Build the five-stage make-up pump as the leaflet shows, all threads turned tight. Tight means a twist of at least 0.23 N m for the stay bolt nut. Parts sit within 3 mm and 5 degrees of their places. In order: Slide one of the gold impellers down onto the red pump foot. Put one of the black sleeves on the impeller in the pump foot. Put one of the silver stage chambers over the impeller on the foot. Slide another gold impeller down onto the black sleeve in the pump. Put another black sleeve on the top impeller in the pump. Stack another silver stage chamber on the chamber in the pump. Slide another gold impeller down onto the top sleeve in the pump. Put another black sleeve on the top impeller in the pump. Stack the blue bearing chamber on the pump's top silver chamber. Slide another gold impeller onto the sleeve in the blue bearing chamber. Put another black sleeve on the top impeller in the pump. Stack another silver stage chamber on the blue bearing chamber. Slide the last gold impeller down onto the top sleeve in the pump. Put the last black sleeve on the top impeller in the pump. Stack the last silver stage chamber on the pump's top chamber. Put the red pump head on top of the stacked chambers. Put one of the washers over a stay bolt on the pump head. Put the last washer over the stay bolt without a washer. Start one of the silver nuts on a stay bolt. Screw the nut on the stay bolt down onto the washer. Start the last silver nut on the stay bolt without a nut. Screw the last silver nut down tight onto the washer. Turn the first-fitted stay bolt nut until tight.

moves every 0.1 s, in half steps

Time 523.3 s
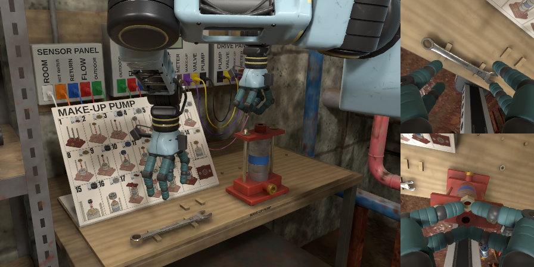C516 R538555485500600500568500573007t519489609i519512608m481506607r481494608e603499530 L483584437500600501540499591068t518543631i519458631m481458631r481542631e485491370

R484480393498480501500
R488494422500486500500
R495502454
hold
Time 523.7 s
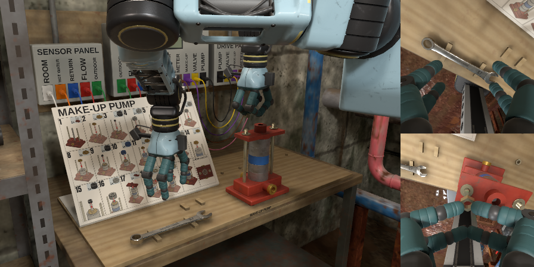C516 R536554473500600501563500578007t519489609i519512608m481506607r481494608e592499525 L483584437500600501540499591068t518543631i519458631m481458631r481542631e485491370

R502500495
R503498501498500501500
R503498501
hold
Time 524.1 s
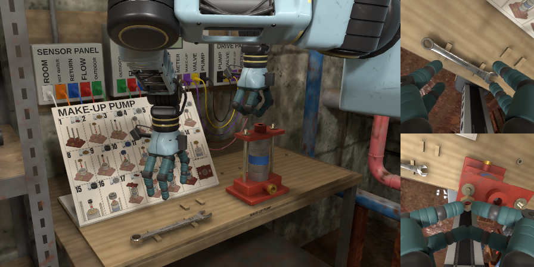C516 R536554473500600500563500578007t519489609i519512608m481506607r481494608e592499524 L483584437500600501540499591068t518543631i519458631m481458631r481542631e485491370

R502508499
R504522498
R504532500
R504532500
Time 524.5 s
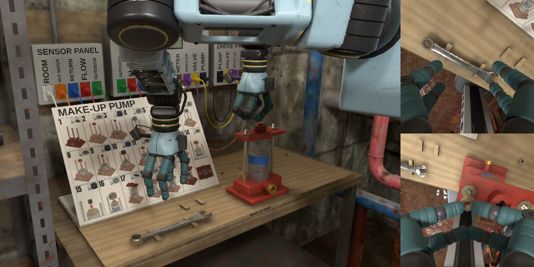C516 R536557472500600500563500578007t519489609i519512608m481506607r481494608e592500524 L483584437500600501540499591068t518543631i519458631m481458631r481542631e485491370

R504526500
R503520501
R502518499
R502516499
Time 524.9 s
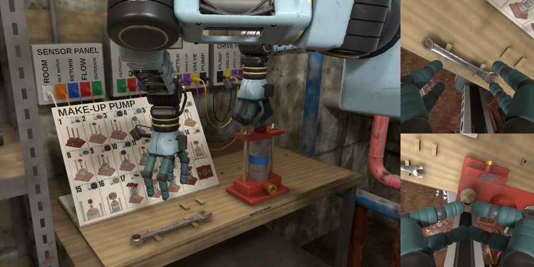C516 R536561473500600500563500578007t519489609i519512608m481506607r481494608e592502524 L483584437500600501540499591068t518543631i519458631m481458631r481542631e485491370

R504516498
R504516500
R504514500
hold
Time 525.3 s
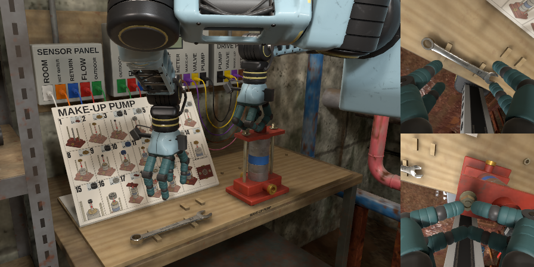C516 R536564473500600500563500578007t519489608i519512608m481506607r481494608e592504524 L483584437500600501540499591068t518543631i519458631m481458631r481542631e485491370

hold
hold
R495504493500550500500t500505497i500491494m500493495r500507495
R489504490500598500500t500506497i500490494
R482502488497638499500e483510486
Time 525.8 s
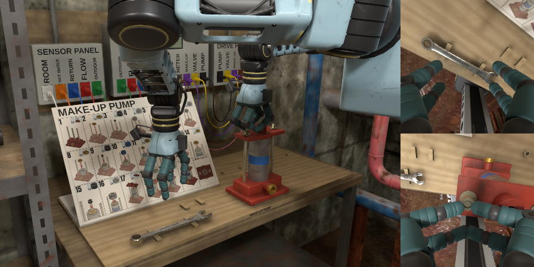C516 R535564472499600500578500563007t519489608i519512608m481505607r481494608e591504523 L483584437500600501540499591068t518543631i519458631m481458631r481542631e485491370

R479502492497652499500r500508495
R477502497497656499500
R477502501500658500500
R479502507500658500500
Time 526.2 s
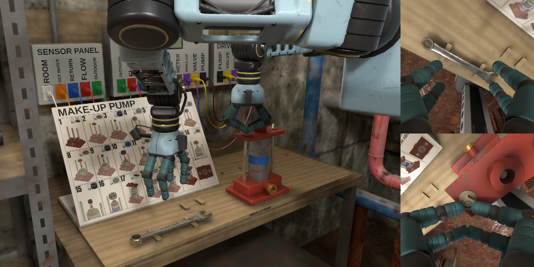C516 R531564471500600500598500481007t519489609i519512608m481506608r481495608e589506521 L483584437500600501540499591068t518543631i519458631m481458631r481542631e485491370

R481502512498658501500
R483502516498656501500
R489502520498656501500
R493502523500656500500
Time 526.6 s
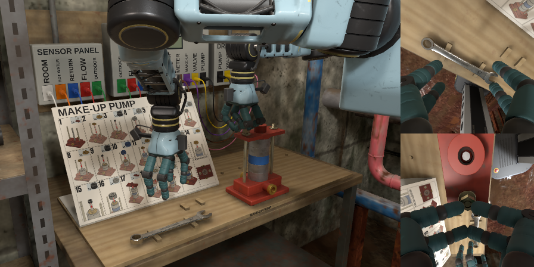C516 R528564474500600500546500411007t519489609i519512609m481506608r481495608e589509520 L483584437500600501540499591068t518543631i519458631m481458631r481542631e485491370

R498502525498658501500
R504502524500658500500
R508502523498650501500
R509502516500608500500
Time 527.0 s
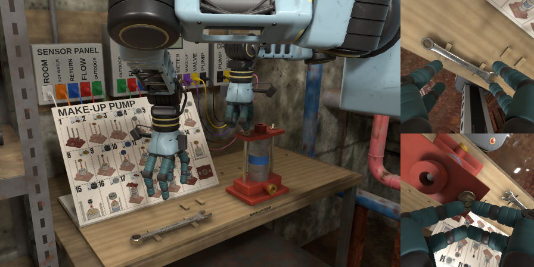C516 R528564478500600500460500408007t519489609i519512609m481506608r481495608e591511521 L483584437500600501540499591068t518543631i519458631m481458631r481542631e485491370

hold
R503502501500522500500
hold
hold
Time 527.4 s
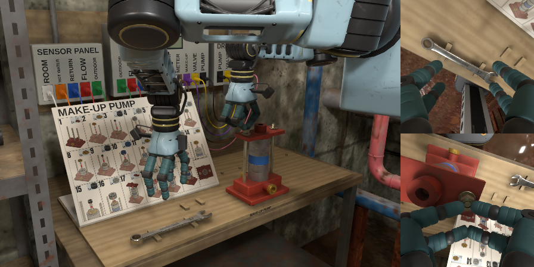C516 R529564479500600500438500421007t519489609i519512609m481506608r481495608e592513521 L483584437500600501540499591068t518543631i519458631m481458631r481542631e485491370

hold
R502500499
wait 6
Rm500494495r500507495
Rt500504497i500493495m500496496r500504496
Rt500501499i500498499m500500499r500500499
R499502498500488500500t500499500i500501500m500503500r500496500
R496502491500444500500t500496500i500504500m500506500r500494500
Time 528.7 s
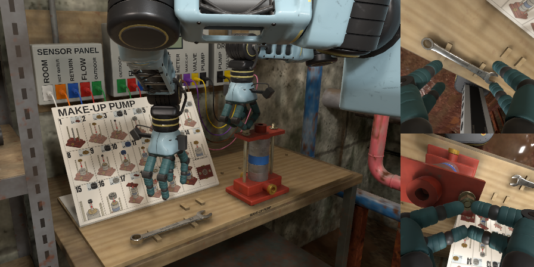C516 R529564479500600499439500421007t519489609i519512609m481507608r481493608e592513522 L483584437500600501540499591068t518543631i519458631m481458631r481542631e485491370

R495500483501396502500t500496500i500505500r500494500
R495500478501362502500i500504500r500497500
R500500476501350502500t500498500i500499500
R507498475501346502500i500498500
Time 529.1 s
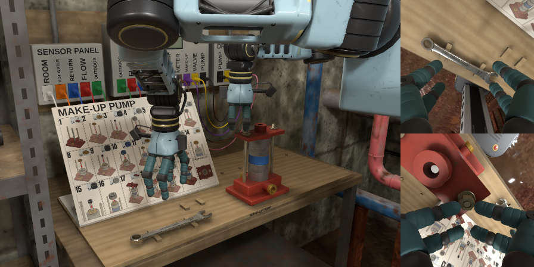C516 R527564476500600500501500400015t519485609i519516609m481512608r481489608e590510520 L483584437500600501540499591068t518543631i519458631m481458631r481542631e485491370

R511498475501344502500t500501500m500503500r500497500
R517498479501344502500m500503501r500496501
R521500484502344499500
R525498487500344500500i500501500m500501501r500499500
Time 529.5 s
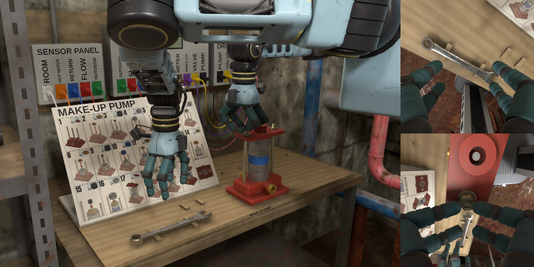C516 R529564472499600500572500430012t519485609i519514609m481514608r481486609e589508521 L483584437500600501540499591068t518543631i519458631m481458631r481542631e485491370

R527500492500344500500
R528500499500344500500
R528500503501344502500
R526500508501346502500
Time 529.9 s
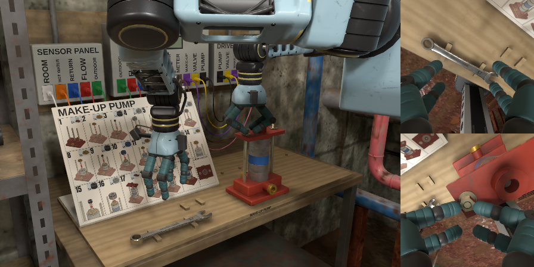C516 R533564471500600500599500513013t519486609i519515609m481515609r481485609e590505522 L483584437500600501540499591068t518543631i519458631m481458631r481542631e485491370

R523498512501356502500
R516498511500400500500
R510500507500446500500
hold
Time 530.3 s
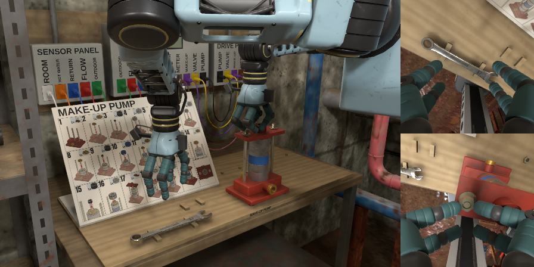C516 R536564473500600500563501578013t519486609i519515609m481515609r481485609e593504524 L483584437500600501540499591068t518543631i519458631m481458631r481542631e485491370

hold
R502498499
Rt500501500i500499500m500499500r500501500
Rt500505500i500495500m500495500r500504500
R502500499500502500500
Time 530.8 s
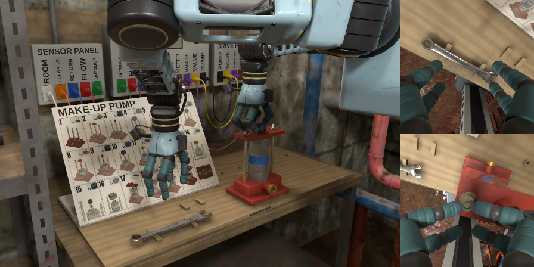C516 R536564473500600500561501579009t519488609i519513609m481513609r481487608e593504524 L483584437500600501540499591068t518543631i519458631m481458631r481542631e485491370

Rt500505500i500495500m500495500r500504500
R504502498500504500500t500498500i500501500m500495500r500504500
Rt500498500m500495500r500504500
R504504498500504500500r500504501
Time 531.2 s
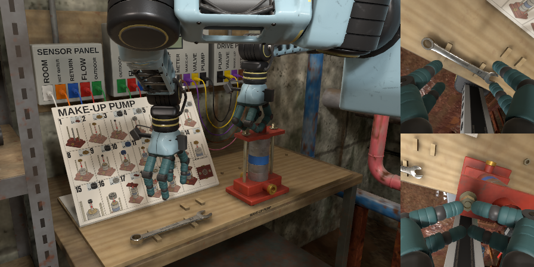C516 R536564473499600500563501578008t519488609i519512608m481507609r481492609e593504524 L483584437500600501540499591068t518543631i519458631m481458631r481542631e485491370

R498502496500534500500m500496500r500504500
R494500492500580500500t500502499i500498500m500499499r500501499
R486500489499624498500t500503498i500496498m500497497r500502497
R483500490499646498500
